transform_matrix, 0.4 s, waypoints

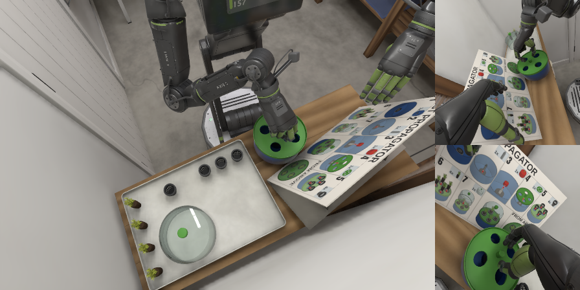R 377 -8 119, 0 0 -100, 95 32 0, 34, tips 15 23 124, 23 71 125, 6 71 125, -10 40 66, -22 39 59. L 363 249 218, 1 1 -100, -60 80 0, 96, tips 15 12 123, 21 -106 124, 4 -106 125, -13 -107 122, -28 -104 102. Base. Camera 654 -213 811, -38 2 -93, 27 96 -9
right matrix: -0.318 0.948 0.003 0.377 0.948 0.318 0.005 -0.008 0.003 0.004 -1.000 0.119; gripper: 0.034; thumb: 0.015 0.023 0.124; index: 0.023 0.071 0.125; middle: 0.006 0.071 0.125; ring: -0.010 0.040 0.066; little: -0.022 0.039 0.059
left matrix: -0.798 -0.603 0.008 0.363 -0.603 0.798 0.005 0.249 -0.010 -0.001 -1.000 0.218; gripper: 0.096; thumb: 0.015 0.012 0.123; index: 0.021 -0.106 0.124; middle: 0.004 -0.106 0.125; ring: -0.013 -0.107 0.122; little: -0.028 -0.104 0.102
base: 0.000 0.000 0.000

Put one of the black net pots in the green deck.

right matrix: -0.331 0.944 -0.001 0.380 0.944 0.331 0.002 -0.071 0.002 0.000 -1.000 0.139; gripper: 0.047; thumb: 0.015 0.016 0.124; index: 0.023 0.078 0.125; middle: 0.006 0.078 0.125; little: -0.021 0.040 0.058
left matrix: -0.795 -0.607 0.007 0.363 -0.607 0.795 0.006 0.248 -0.009 0.001 -1.000 0.218
base: 0.000 0.000 -0.001
